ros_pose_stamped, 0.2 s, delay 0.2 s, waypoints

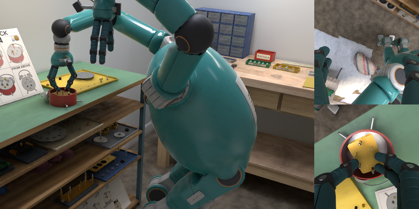R 519 -48 73, 1 0 -100, 73 68 0, 28, tips 0 -23 145, 12 22 147, -12 22 146. L 248 362 328, 0 0 -100, 0 -100 0, 126, tips 0 75 145, 12 -74 147, -12 -74 147. Base. Camera 14 1334 559, 8 -93 -36, -99 -11 6
right_pose: {position: {x: 0.5186, y: -0.0476, z: 0.0735}, orientation: {x: 0.398, y: 0.917, z: 0.000, w: 0.004}}
right_gripper: {position: 0.0276}
right_thumb: {thumb_x: 0.0000, thumb_y: -0.0226, thumb_z: 0.1455}
right_index: {index_x: 0.0115, index_y: 0.0222, index_z: 0.1469}
right_middle: {middle_x: -0.0115, middle_y: 0.0219, middle_z: 0.1465}
left_pose: {position: {x: 0.2484, y: 0.3625, z: 0.3275}, orientation: {x: 1.000, y: 0.000, z: 0.000, w: 0.000}}
left_gripper: {position: 0.1261}
left_thumb: {thumb_x: 0.0000, thumb_y: 0.0751, thumb_z: 0.1454}
left_index: {index_x: 0.0115, index_y: -0.0741, index_z: 0.1465}
left_middle: {middle_x: -0.0115, middle_y: -0.0741, middle_z: 0.1465}
base: {forward: 0.0000, left: 0.0000, turn_left: 0.000}

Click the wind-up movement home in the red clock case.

right_pose: {position: {x: 0.5186, y: -0.0476, z: 0.0555}, orientation: {x: 0.398, y: 0.917, z: 0.001, w: 0.004}}
right_gripper: {position: 0.0277}
right_thumb: {thumb_x: 0.0000, thumb_y: -0.0227, thumb_z: 0.1454}
right_index: {index_x: 0.0115, index_y: 0.0228, index_z: 0.1464}
right_middle: {middle_x: -0.0115, middle_y: 0.0223, middle_z: 0.1466}
left_pose: {position: {x: 0.2484, y: 0.3624, z: 0.3275}, orientation: {x: 1.000, y: 0.000, z: 0.000, w: 0.000}}
base: {forward: 0.0001, left: 0.0000, turn_left: -0.001}
